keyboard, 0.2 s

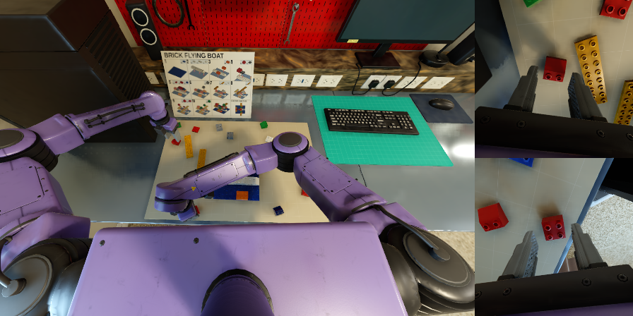R -169 623 99, 0 100 0, 46 0 -89, 48. L -301 623 427, 0 100 0, 95 0 -30, 43. Base. Head -1 63. Camera 684, 0 89 45, 100 0 0

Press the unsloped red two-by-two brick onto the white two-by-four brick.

-
